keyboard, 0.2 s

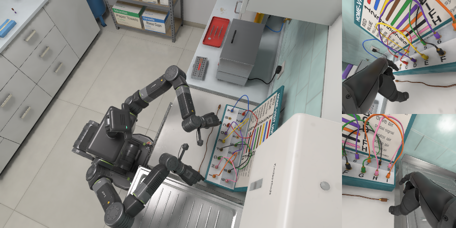R 55 1110 175, 21 97 13, 77 -8 -63, 49, tips 16 3 124, 15 90 125, 7 44 74, -10 40 66, -21 39 60. L 158 1091 445, 10 95 29, -97 16 -19, 48, tips 15 -3 124, 15 -90 125, 7 -43 74, -10 -40 66, -21 -39 59. Base. Camera 1222, -6 90 43, 100 7 0

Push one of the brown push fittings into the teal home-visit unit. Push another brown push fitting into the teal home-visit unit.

R> f7 w5 k6 q2 j4 x1 L> d6 f4 w23 i5 e4 j1
